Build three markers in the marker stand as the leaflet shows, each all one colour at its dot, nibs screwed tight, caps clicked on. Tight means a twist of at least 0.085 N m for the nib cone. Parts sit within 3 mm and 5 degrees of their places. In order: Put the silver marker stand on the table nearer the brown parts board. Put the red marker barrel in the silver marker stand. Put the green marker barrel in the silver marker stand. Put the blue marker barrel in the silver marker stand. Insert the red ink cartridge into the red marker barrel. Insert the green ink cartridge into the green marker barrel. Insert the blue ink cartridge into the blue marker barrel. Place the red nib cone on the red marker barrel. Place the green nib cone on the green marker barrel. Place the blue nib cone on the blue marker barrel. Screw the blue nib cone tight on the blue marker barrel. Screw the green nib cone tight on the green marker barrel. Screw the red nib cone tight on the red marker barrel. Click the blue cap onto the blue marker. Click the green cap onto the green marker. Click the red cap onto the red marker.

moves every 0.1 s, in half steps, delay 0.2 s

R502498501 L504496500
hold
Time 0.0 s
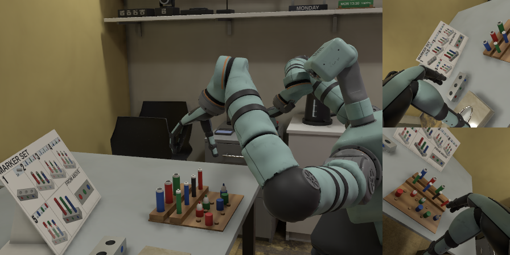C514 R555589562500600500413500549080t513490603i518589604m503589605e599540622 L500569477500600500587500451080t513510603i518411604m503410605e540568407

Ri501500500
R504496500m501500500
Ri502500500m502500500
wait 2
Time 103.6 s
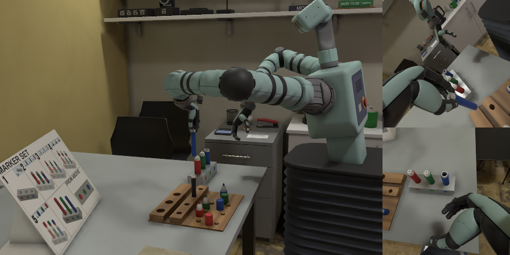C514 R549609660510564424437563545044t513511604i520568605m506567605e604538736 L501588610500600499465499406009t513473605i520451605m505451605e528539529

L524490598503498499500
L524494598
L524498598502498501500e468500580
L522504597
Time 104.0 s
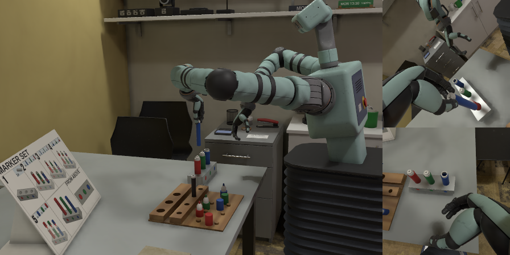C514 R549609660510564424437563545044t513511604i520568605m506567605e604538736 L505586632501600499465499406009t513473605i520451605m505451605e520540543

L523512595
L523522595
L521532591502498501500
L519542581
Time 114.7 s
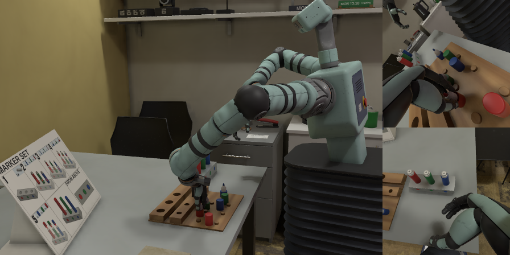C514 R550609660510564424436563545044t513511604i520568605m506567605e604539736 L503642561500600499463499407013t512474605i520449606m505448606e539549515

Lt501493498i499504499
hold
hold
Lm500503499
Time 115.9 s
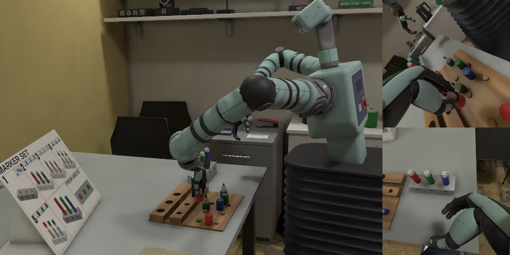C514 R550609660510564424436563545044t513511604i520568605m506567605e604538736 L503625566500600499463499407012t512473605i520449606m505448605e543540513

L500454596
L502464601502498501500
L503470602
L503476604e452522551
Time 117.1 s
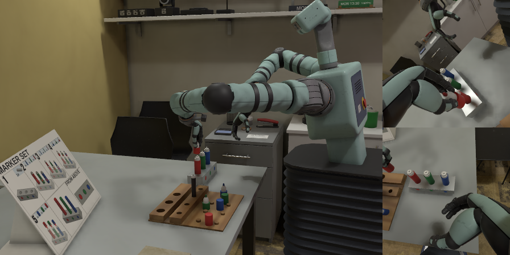C514 R550609660510564424437563545044t513511604i520568605m506567605e604539736 L503610632501600499466499406011t512472605i520449606m505448605e517552546

hold
hold
L501498498
hold
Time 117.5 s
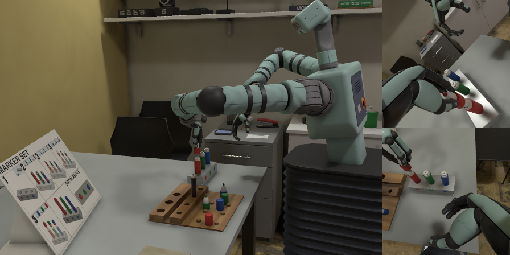C514 R550609660510564424436563545044t513511604i520568605m506567605e604539736 L503613639500600499467500405011t512472605i520450606m505448605e516554550

hold
L504502497500500496500
L503506495500500491500
L502504496499500493500
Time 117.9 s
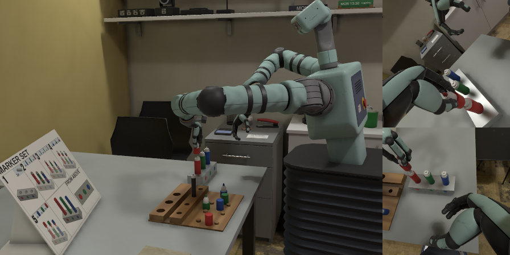C514 R550609660510564424436563545044t513511604i520568605m506567605e604539736 L503613639501600500467500406011t512472605i520450606m506448605e516555550

hold
hold
hold
hold
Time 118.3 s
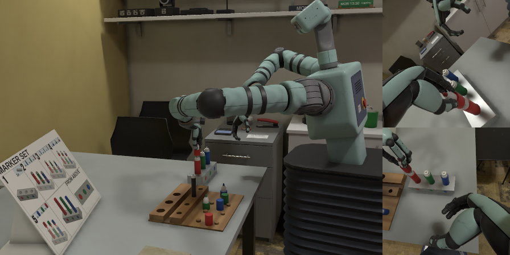C514 R550609660510564424436563545044t513511604i520568605m506567605e604539736 L503614638505600499467501406011t512472605i520450606m506448605e516556550

hold
L503498499
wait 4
L503498499
L503504499
L503512499
L503512499
L503508499
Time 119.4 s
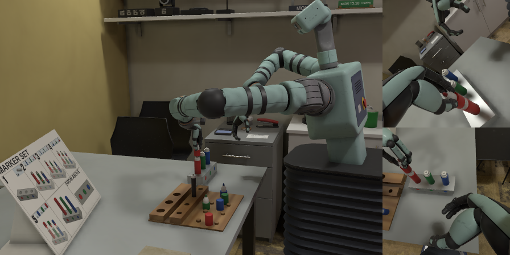C514 R550609660510564424436563545044t513511604i520568605m506567605e604539736 L503616638505600499467501406011t512472605i520450606m506448605e516556550

L503504499
L504502502
hold
hold
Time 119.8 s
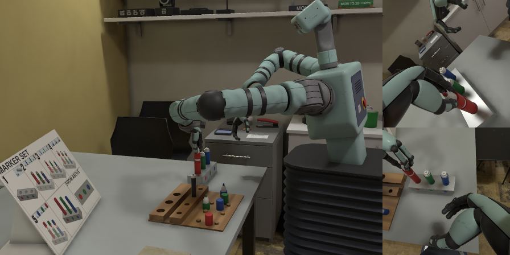C514 R550609660510564424436563545044t513511604i520568605m506567605e604539736 L503618638505600499467501406011t512473605i520450606m506448605e515557551

hold
L501496498t501496499i500502499m500502499
Lt500499500i500501500m500501500
L503496499t500501500i500499500m500499500
L503492499t500502500i500498500m500498500
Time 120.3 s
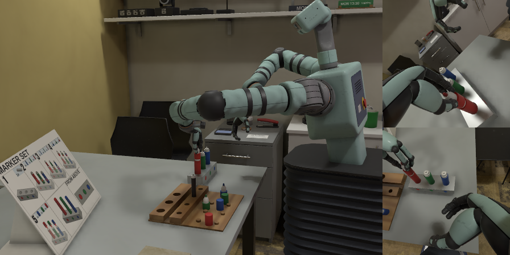C514 R550609660510564424437563545044t513511604i520568605m506567605e604539736 L503618638505600499467501406012t513473605i520449606m506448605e515557551

L503482499t500502500i499497500m500497500
L504468502t500503500i500497500m500497500
L504460502t500508500i500491500m500492500
L504460493i500492499m500494500
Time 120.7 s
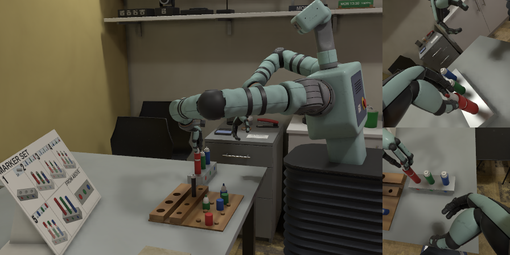C514 R549609660510564424436563545044t513511604i520568605m506567605e604539736 L503615638505600499467501406017t512476605i520447606m506445605e516556550

L507470458t500505499i500494499m500496500
L510486423501502503500
L512494404
L512500399499502502500
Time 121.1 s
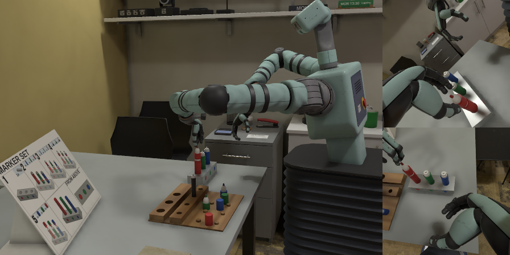C514 R550609660510564424436563545044t513511604i520568605m506567605e604539736 L504609629504600500467501406030t512482604i520439605m506439605e519551542

L512506399
L511510401500502500500
L511514401499504502500
L511518401
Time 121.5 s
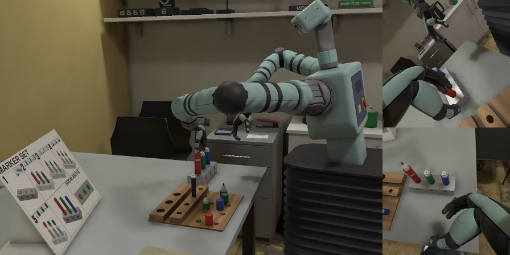C514 R550609660510564424436563545044t513511604i520568605m506567605e604539736 L506610607502600500466501406030t512482604i520439605m506439605e529547525

L512522404
L511530406499502502500
L508544413
L508554427
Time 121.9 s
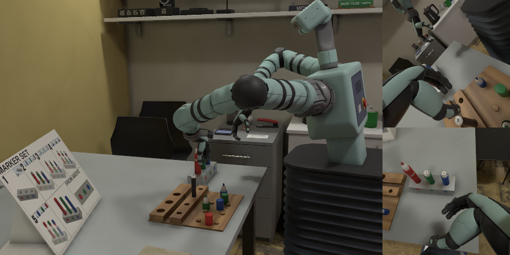C514 R550609660510564424436563545044t513511604i520568605m506567605e604539736 L508616585501600500464500407030t512482604i520439605m506439605e540542515

L508554452497502501500
L504544475
L505524491
L503506499
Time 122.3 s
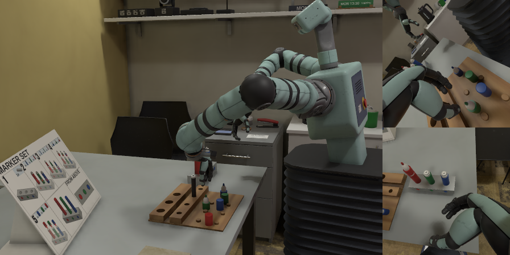C514 R549609660510564424437563545044t513511604i520568605m506567605e604539736 L509628574500600500463500407030t512482604i520439605m506439605e542543513

hold
hold
hold
hold
hold
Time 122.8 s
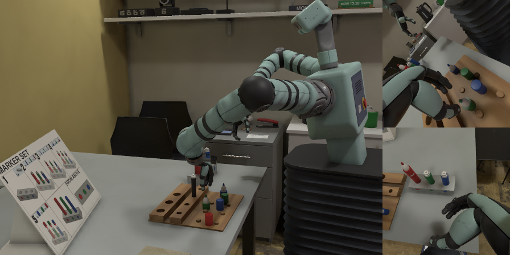C514 R549609660510564424436563545044t513511604i520568605m506567605e604539736 L509629573500600499463499407030t512482604i520439605m506439605e542543513

L502494501
hold
L504496502
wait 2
L501524503
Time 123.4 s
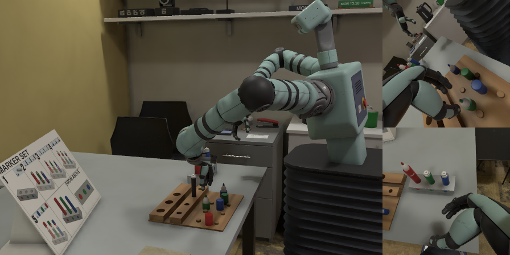C514 R550609660510564424436563545044t513511604i520568605m506567605e604539736 L509629574500600499463499407030t512482604i520439605m506439605e542543513

L502548505
L503554504
L504548500
L504528500
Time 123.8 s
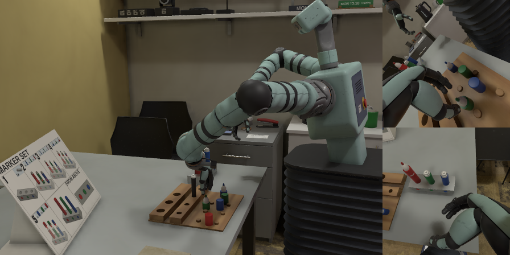C514 R550609660510564424437563545044t513511604i520568605m506567605e604539736 L509636574501600499463500407030t512482604i520439605m506439605e539549515

hold
hold
hold
Lt500498500i500502500m500503500
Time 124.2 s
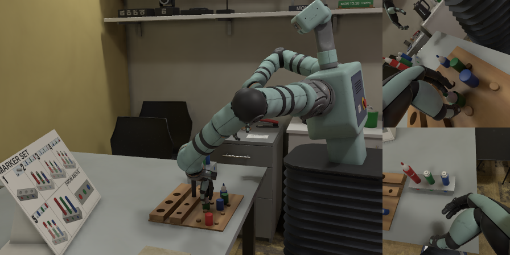C514 R549609660510564424436563545044t513511604i520568605m506567605e604539736 L509642574500600499463499407030t512482604i520439605m506439605e538551515

Lt500496500i500504500m500505500
Li500504500
Lt500496500i500504500m500505500
Lt500497500i500504500m500505500
